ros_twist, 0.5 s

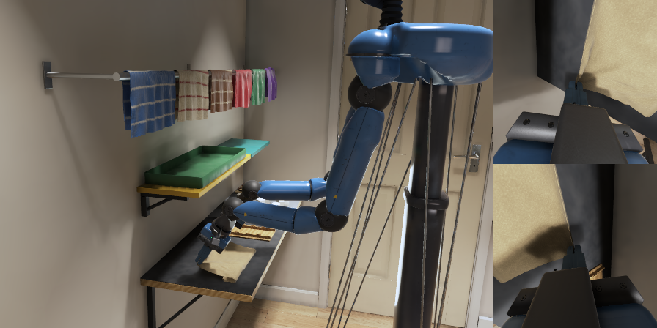R 585 -90 826, 52 -1 -85, 85 -2 52, 2. L 590 138 825, 52 -1 -85, -85 2 -52, 2. Base. Camera 106 1441 1468, 24 -95 -22, -97 -25 2

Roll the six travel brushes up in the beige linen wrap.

right_twist: {linear: {x: 0.005, y: 0.001, z: -0.064}, angular: {x: 0.00, y: -0.01, z: 0.00}}
right_gripper: {position: 0.002}
left_twist: {linear: {x: 0.004, y: 0.000, z: -0.064}, angular: {x: 0.00, y: -0.03, z: 0.00}}
left_gripper: {position: 0.004}
cmd_vel: {linear: {x: 0.000, y: 0.000}, angular: {z: 0.000}}
